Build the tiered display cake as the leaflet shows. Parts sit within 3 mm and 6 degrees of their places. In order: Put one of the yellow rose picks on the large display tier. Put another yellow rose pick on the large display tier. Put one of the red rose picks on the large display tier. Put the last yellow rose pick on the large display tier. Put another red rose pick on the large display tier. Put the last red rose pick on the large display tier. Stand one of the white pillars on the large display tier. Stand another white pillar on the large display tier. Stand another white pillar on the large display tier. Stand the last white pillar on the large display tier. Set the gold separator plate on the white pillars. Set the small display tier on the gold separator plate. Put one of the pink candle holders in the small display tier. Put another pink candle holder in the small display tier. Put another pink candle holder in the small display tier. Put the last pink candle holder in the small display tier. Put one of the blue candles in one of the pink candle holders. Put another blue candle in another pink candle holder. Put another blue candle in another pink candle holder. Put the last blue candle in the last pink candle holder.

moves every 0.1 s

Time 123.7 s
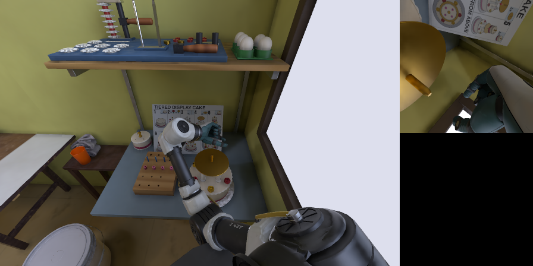C540 R522606364592539489500529596021t515521625i515572625m507544574r490540566l479539560e504624292 E468540

B501501500
B506507501
B513517502
B520527502
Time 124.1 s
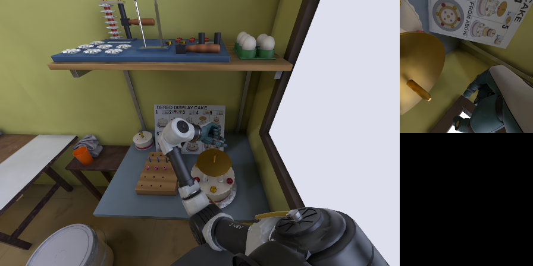C540 R521606364591539489499529596021t515521625i515572625m507544574r490540566l479539560e501624292 E468540

B526536503
B532543504
B536547504
B538550504
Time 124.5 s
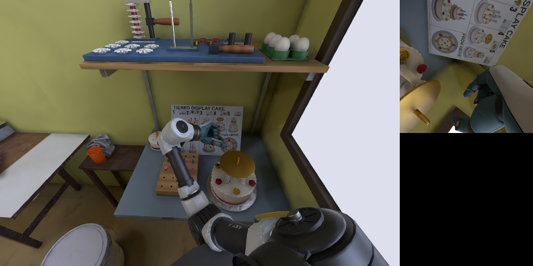C540 R522605364592539489499529596021t515521625i515572625m507544574r490540566l479539560e507624291 E468540

B539552504
B538552505
B536548505
B533543504
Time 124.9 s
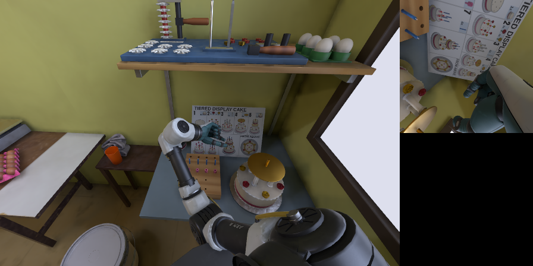C540 R522606364592539489500529596021t515521625i515572625m507544574r490540566l479539560e508624292 E468540

B528537503
B521529502
B514520502
B507509501
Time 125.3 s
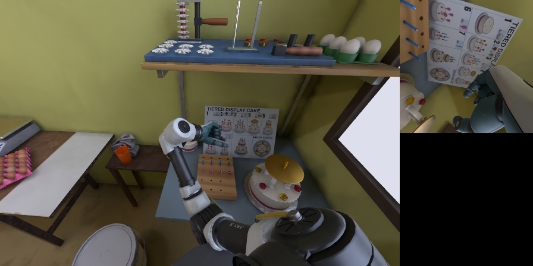C540 R523605364592538489500529596021t515521625i515572625m507544574r490540566l479539560e507624291 E468540

hold
hold
hold
hold
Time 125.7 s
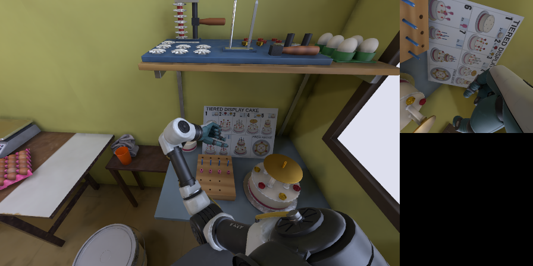C540 R522606364591539489499529596021t515521625i515572625m507544574r490540566l479539560e503624292 E468540

hold
hold
hold
hold
